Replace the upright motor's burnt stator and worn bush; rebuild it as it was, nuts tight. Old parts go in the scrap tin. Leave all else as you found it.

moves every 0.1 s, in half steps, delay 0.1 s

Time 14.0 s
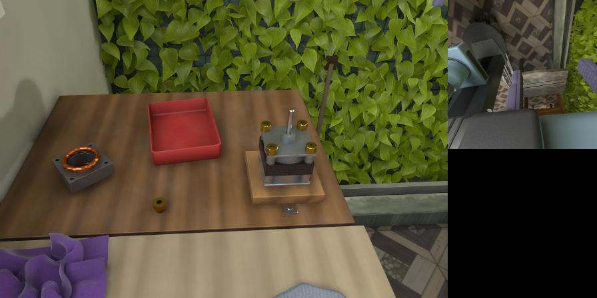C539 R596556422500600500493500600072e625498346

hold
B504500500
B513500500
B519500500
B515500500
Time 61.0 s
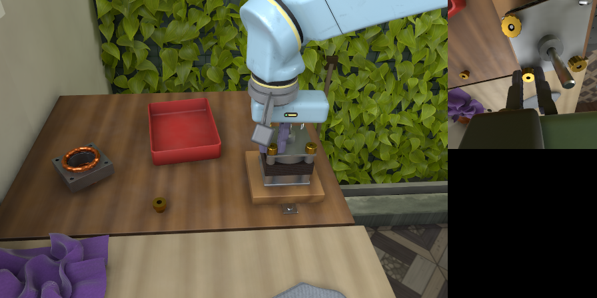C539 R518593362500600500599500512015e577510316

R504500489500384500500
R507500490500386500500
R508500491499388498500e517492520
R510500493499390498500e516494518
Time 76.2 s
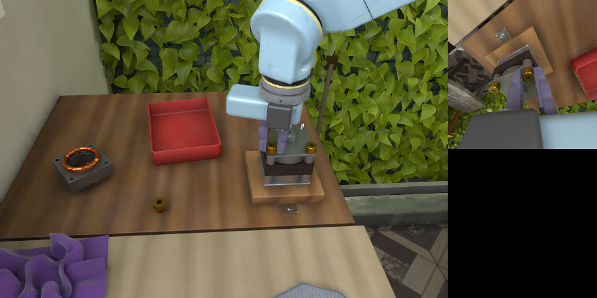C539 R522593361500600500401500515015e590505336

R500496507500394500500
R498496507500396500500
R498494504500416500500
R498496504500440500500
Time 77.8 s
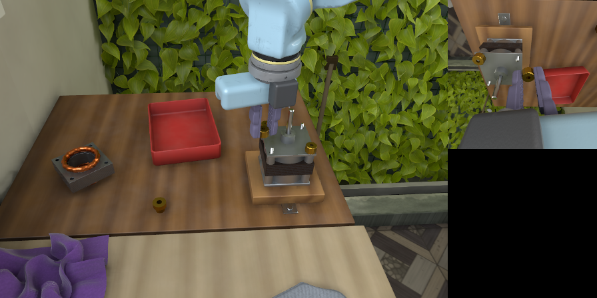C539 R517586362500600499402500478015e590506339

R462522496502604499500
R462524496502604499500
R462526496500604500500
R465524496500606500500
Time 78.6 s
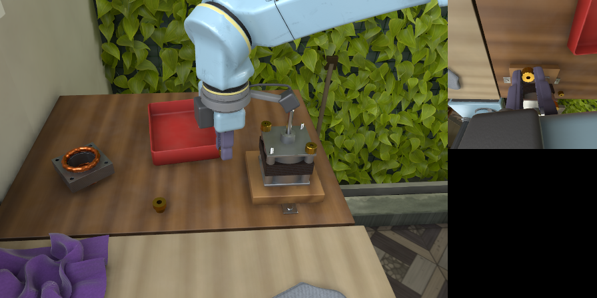C539 R501597361501600500480501598015e572516331

R468548497501594502500
R472556496500578500500
R482556499500552500500
R490554500500530500500
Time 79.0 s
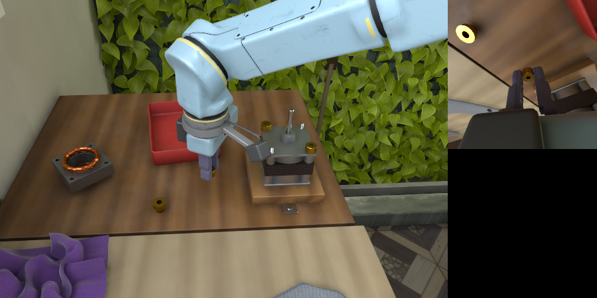C539 R494608360500600500543500590015e563524327

R497540500500512500500
R500530500500504500500
R502518499
hold
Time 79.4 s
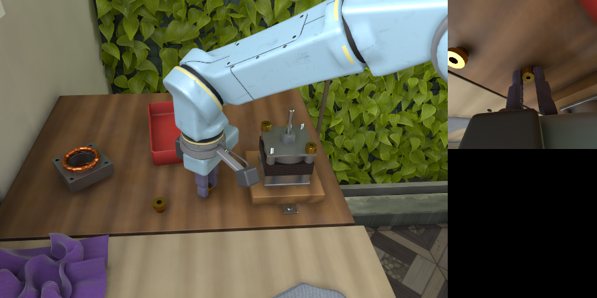C539 R493616360500600500551500586015e559529327

hold
R500500500500500500510
R499500498
R496498495
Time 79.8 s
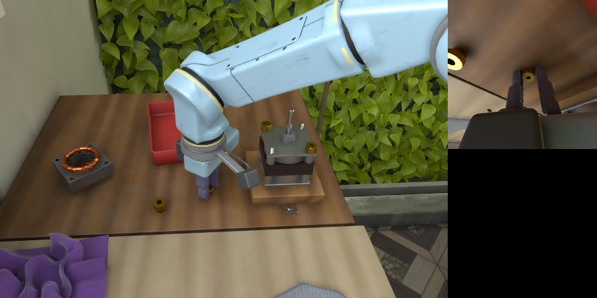C539 R493616360500600500551500586023e558529327

R496494495
R498480497
R500464500500506500500
R508454504500530500500
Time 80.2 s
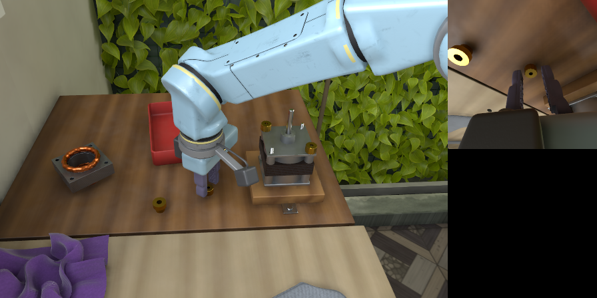C539 R493613359500600500552500586025e559529326

R514452509500558500500
R521454512500586500500
R525464516499602498500
R528470517499608498500
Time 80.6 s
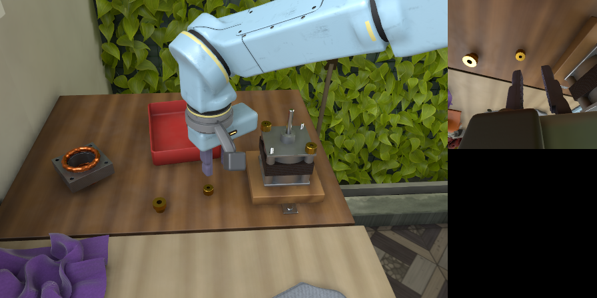C539 R496603361500600500587500550025e562524323

R528472517500610500500
R526474515500610500500
R526478518500610500500
R527480520500610497500
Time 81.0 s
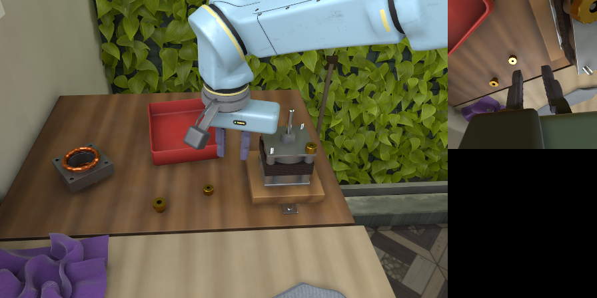C539 R502597365500600500595500470025e563522317

R528480517499608498500
R528480517500610500500
R528478517500610500500
R528480517500610500500
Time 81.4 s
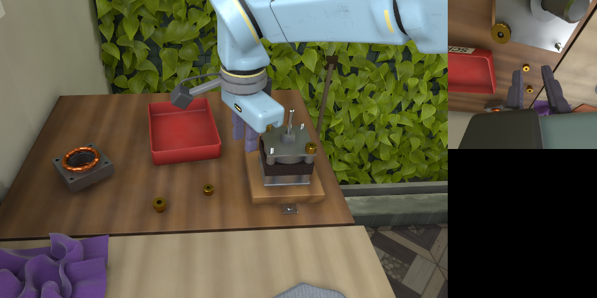C539 R508593369500600500542500409025e562523312

R528480517502610499500e483522470
R528482517502610499500
R528484517500610500500
R529484518500612500500
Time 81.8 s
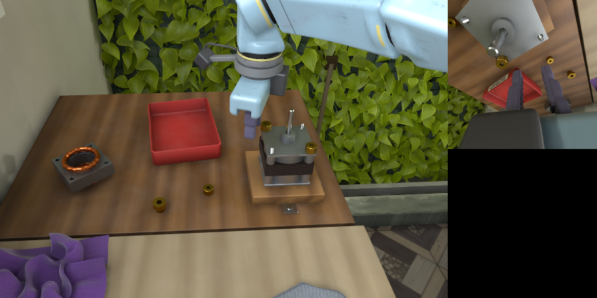C539 R514589373500600500461500408025e559527306

R526488518500608500500
R524496515500600500500
R524504515500592500500
R517518510500568500500
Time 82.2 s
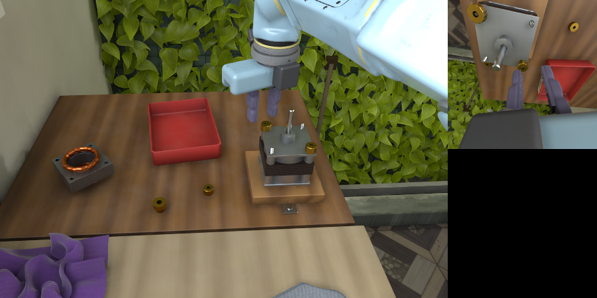C539 R520587376500600500407500463025e554534303

R510530507500542500500
R505534504500520500500
R501530502
R496516498
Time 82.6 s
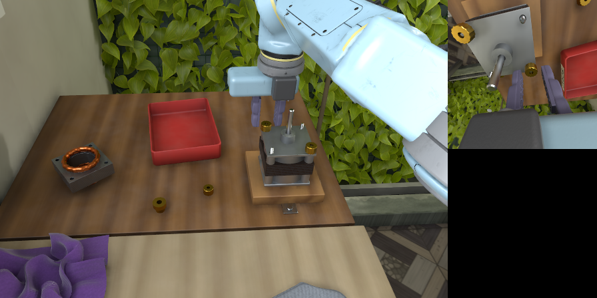C539 R522593378500600500400500491025e549541301

R492506499500500500474
hold
hold
hold
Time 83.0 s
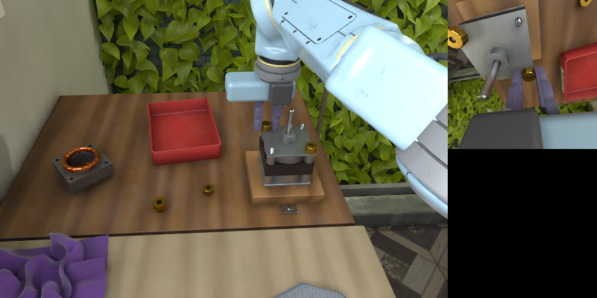C539 R521594378500600499400500491017e548543301

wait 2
R496500498
R493500498500496500500
R492500499500478500500
R493500500500452500500
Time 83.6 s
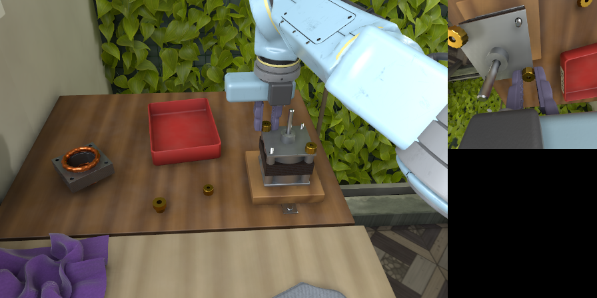C539 R521594377501600500401500488016e548543301

R491500502500420500500
R491500502498396501500
R491500502500384503500
R486500495501378502500
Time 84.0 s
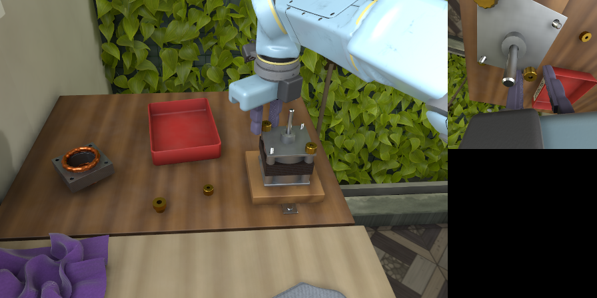C539 R520594379500600499427499432016e553535305

R490500497500380500500
R489498498500380500500
R490498497498382501500
R489498496497380500500
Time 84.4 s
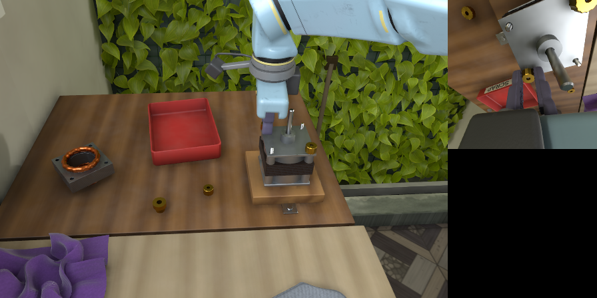C539 R519594379500600500507500400015e561525312

R491498494497380500500e527474532
R491498492498382501500
R493498490498380501500
R494498489498382501500
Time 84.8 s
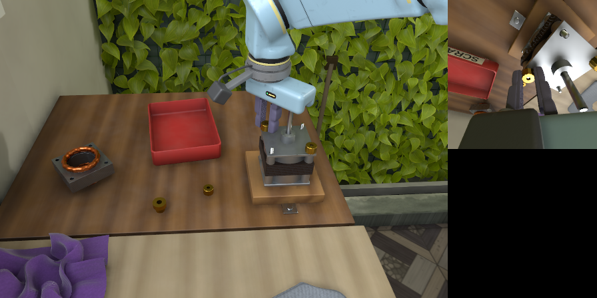C539 R517594379500600500582500442015e567519319

R498498487499382498500
R500498487499382498500
R502498486497380500500
R503498488497380500500
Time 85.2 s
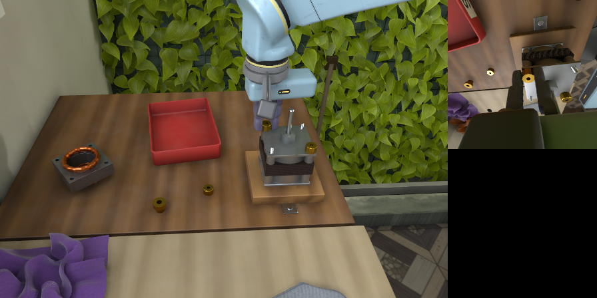C539 R517594377500600500596500527015e573514325

R506498488498382501500
R508498491500382500500
R510498493500384500500
R511498494499388498500
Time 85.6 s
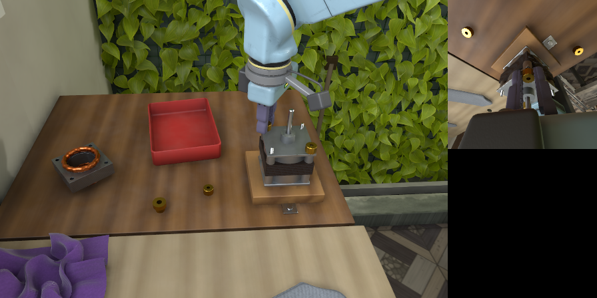C539 R518594376500600500540500592015e578511331

R510498497499388498500
R512498499500388500500
R511498502500386500500
R510498503500386500500
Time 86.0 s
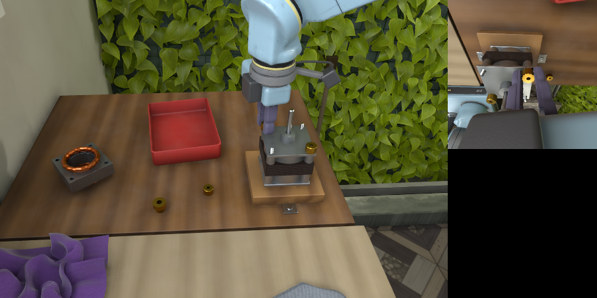C539 R519594375500600500458500591015e583510337

R508498504499388498500
R508498507499390498500
R505498506498394501500
R503498508498394501500
